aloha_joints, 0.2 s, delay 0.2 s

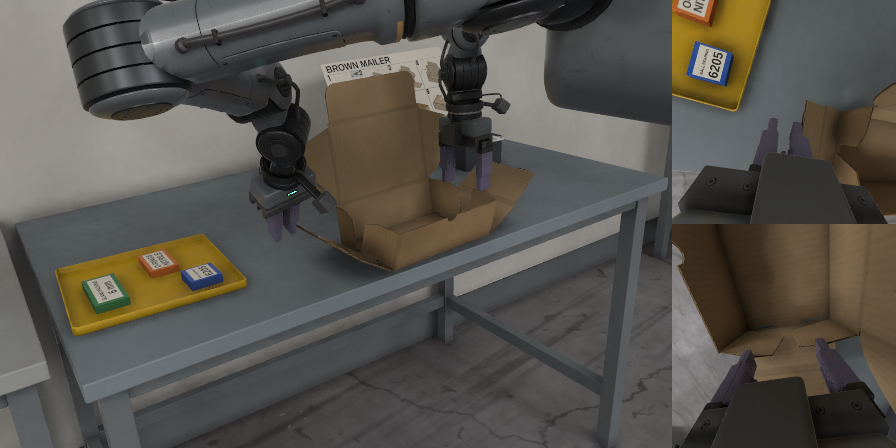R joints 95 25 -116 93 -66 5 64, 486 -142 873, -4 0 -100, 100 6 -4, 80. L joints 71 62 -93 115 -48 -30 134, 500 259 875, 46 -14 -88, 3 -98 17, 18. Torso joints 422. Base. Camera -378 683 1264, 79 -48 -37, -54 -84 -6
[1.240, 1.088, -1.625, 2.001, -0.836, -0.524, 2.336, 0.20, 1.649, 0.434, -2.033, 1.623, -1.154, 0.087, 1.120, 0.85, 0.422, 0.000, 0.000, 0.000]

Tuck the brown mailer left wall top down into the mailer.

[1.240, 1.088, -1.625, 2.002, -0.838, -0.523, 2.337, 0.20, 1.631, 0.419, -2.031, 1.607, -1.138, 0.058, 1.147, 0.51, 0.422, 0.000, 0.000, 0.000]
